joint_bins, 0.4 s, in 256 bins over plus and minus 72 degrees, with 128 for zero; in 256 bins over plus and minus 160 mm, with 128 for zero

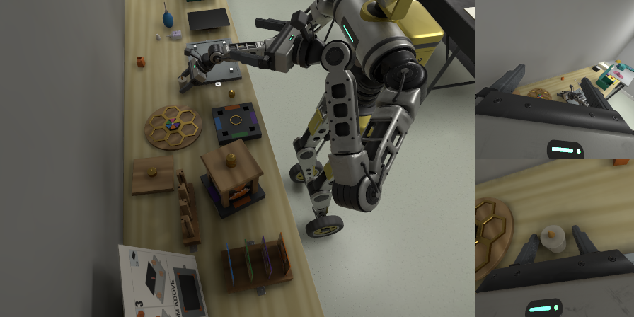R joints 23 16 -6 69 -160 41 -4, 627 -309 23, 76 2 -64, 3 -100 0, 66. L joints 64 49 -24 138 -118 68 40, 422 107 525, 77 -63 -15, -62 -78 6, 110. Torso joints 474. Base. Camera 543 707 972, -8 -53 -84, -99 16 -1

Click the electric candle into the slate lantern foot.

128 128 128 128 128 128 128 59 128 128 128 128 128 128 128 255 128 128 128 128
